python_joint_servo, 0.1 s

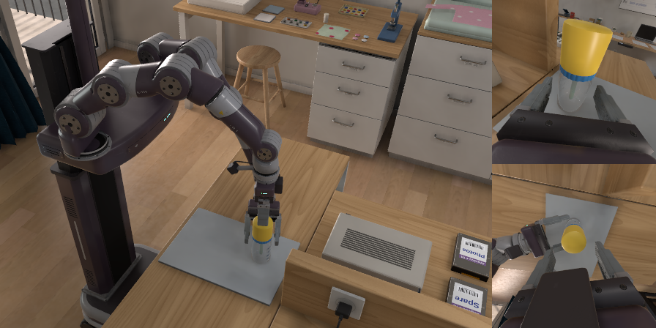R joints -11 48 14 70 0 47 -9, 552 -91 209, 0 1 -100, 34 -94 0, 77. L joints -8 77 54 21 -72 -63 -152, 545 -73 70, 33 -91 -26, -94 -34 0, 78. Torso joints 821. Base. Camera 889 -1004 1173, -31 71 -64, 91 41 2
right.servo_j([-0.197, 0.840, 0.252, 1.224, 0.006, 0.818, -0.151])
right.gripper.move(0.077)
left.servo_j([-0.144, 1.339, 0.938, 0.365, -1.254, -1.105, -2.654])
left.gripper.move(0.078)
torso.move(0.821)
base.move(0.000, 0.000, 0.000)

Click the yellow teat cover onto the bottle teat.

right.servo_j([-0.198, 0.815, 0.234, 1.222, 0.005, 0.869, -0.150])
left.servo_j([-0.067, 1.138, 1.085, 0.461, -1.314, -1.154, -2.684])
